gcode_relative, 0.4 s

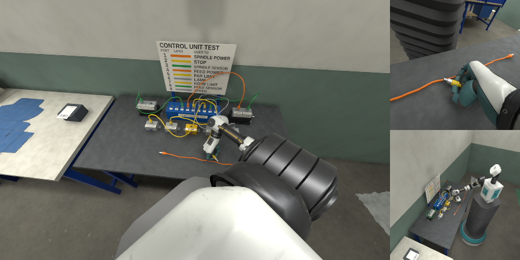R 209 -332 2, -41 -2 -91, 5 100 -5, 1, tips 18 36 105, 18 59 107, 7 44 63, -10 42 57, -21 41 51. Base. Head -39 55. Camera 47 -51 730, 44 -36 -82, -63 -77 0

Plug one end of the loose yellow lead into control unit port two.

G91 G1 X0.4 Y0.1 Z13.0 A0.0 B0.0 C0.0 S0.0
M100 (index) -0.1 -1.8 0.1
M100 (little) -0.7 1.7 -1.4
